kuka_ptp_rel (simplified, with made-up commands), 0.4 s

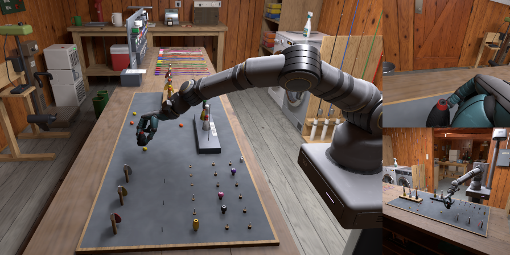R joints -15 57 -49 80 100 32 -26, 679 -126 98, 39 40 -83, 72 -69 0, 13, tips 12 22 105, 13 57 106, 6 37 57. Torso joints 581. Base. Camera 571 638 535, -5 -88 -46, -100 6 0

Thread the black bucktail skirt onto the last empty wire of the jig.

PTP_REL {A1 -2.88, A2 -13.56, A3 -7.62, A4 15.49, A5 -3.71, A6 8.57, A7 -10.17}
GRIP(0.0)
